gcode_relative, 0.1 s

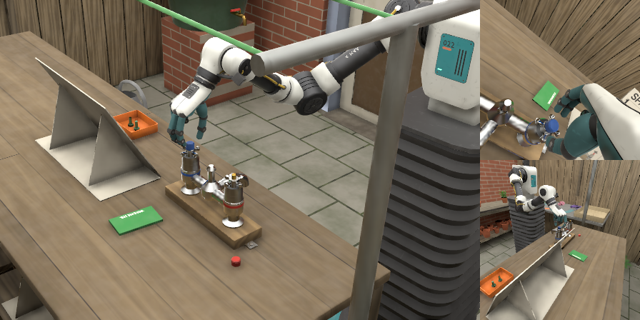R 570 -419 190, 0 0 -100, 100 -9 0, 40, tips 15 19 125, 24 74 125, 6 74 126, -10 41 63, -22 40 57. Base. Camera 1464 645 949, -61 -60 -51, -71 70 2

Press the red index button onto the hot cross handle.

G91 G1 X9.6 Y14.9 Z6.2
